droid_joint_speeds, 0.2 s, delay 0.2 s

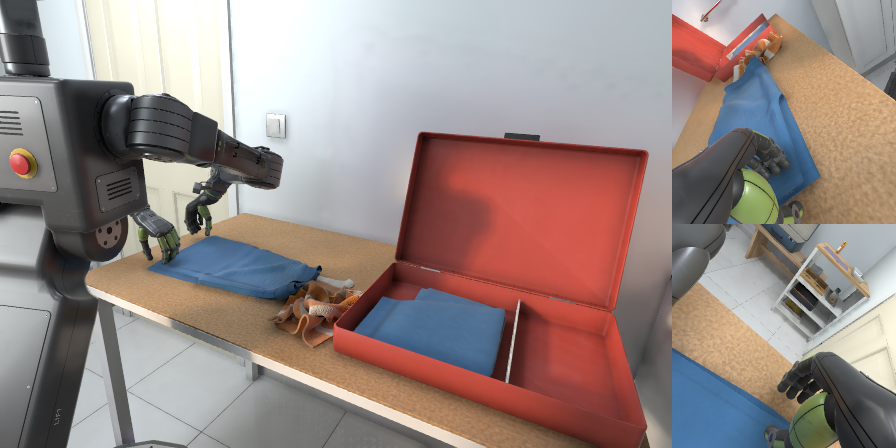R joints 67 19 -85 65 92 -50 -39, 541 -8 42, -2 -5 -100, 23 97 -5, 40, tips 15 20 124, 21 75 125, 4 74 125, -12 75 121, -27 77 110. L joints 57 36 -87 103 86 -49 -44, 350 27 25, 0 -2 -100, 20 98 -2, 40, tips 15 -20 124, 20 -74 125, 4 -75 125, -13 -75 122, -27 -77 109. Torso joints 467. Base. Camera -595 -616 501, 94 13 -33, 15 -99 4

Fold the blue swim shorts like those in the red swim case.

[0.00, -0.01, 0.01, -0.03, 0.01, -0.01, -0.02, 0.58, 0.000, 0.000, 0.000, 0.000, 0.000, 0.000, 0.000, 0.000, 0.000, 0.000, 0.000, 0.000, 0.000, 0.000, 0.000, 0.00, 0.00, 0.00, -0.01, 0.00, 0.00, -0.01, 0.58, 0.000, 0.000, 0.000, 0.000, 0.000, 0.000, 0.000, 0.000, 0.000, 0.000, 0.000, 0.000, 0.000, 0.000, 0.000, 0.000, 0.000, 0.000, 0.00]
